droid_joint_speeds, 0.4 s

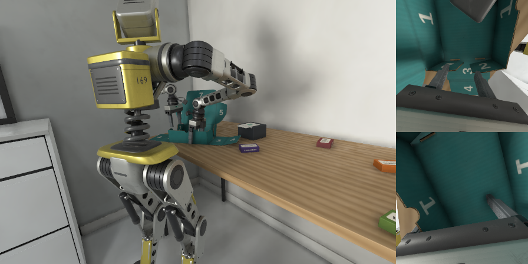R joints 72 21 -102 95 72 -64 -8, 391 -8 16, 1 18 -98, 100 -7 0, 110. L joints 72 41 -86 105 72 -84 -36, 423 147 93, 5 -1 -100, -98 19 -5, 60. Torso joints 425. Base. Camera -520 -507 326, 85 46 -25, 46 -89 -6

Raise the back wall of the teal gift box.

[0.00, 0.01, 0.00, 0.02, -0.01, 0.00, 0.02, 0.00, 0.00, 0.05, 0.04, 0.21, -0.01, -0.08, 0.42, 0.35, 0.000, 0.000, 0.000, 0.000]
